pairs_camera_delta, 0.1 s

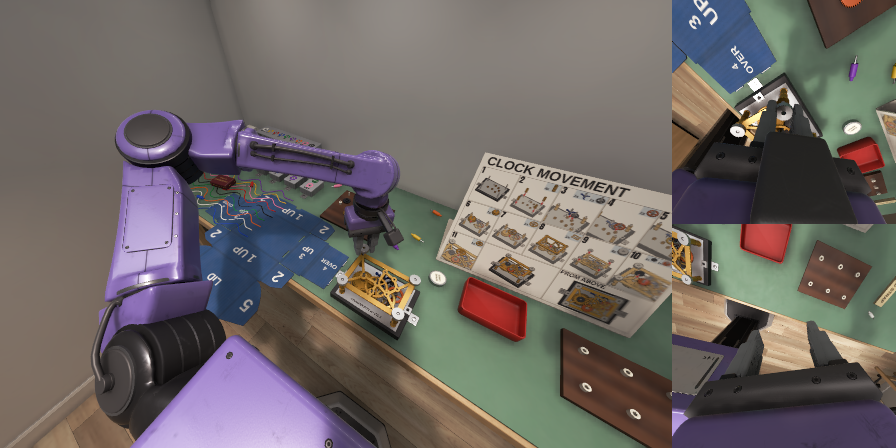R 379 110 203, 0 69 73, 100 6 -6, 62. L 69 56 547, 0 69 73, 98 -15 14, 23. Base. Head 32 46. Camera 538, 0 -69 -72

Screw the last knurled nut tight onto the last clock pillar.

R: position x=+0 y=+0 z=+0 | L: position x=+0 y=+4 z=+5 rotation rx=-0.5 ry=-0.3 rz=+0.3 grip=-23 | base forward=+0 left=+0 turn_left=+0.0
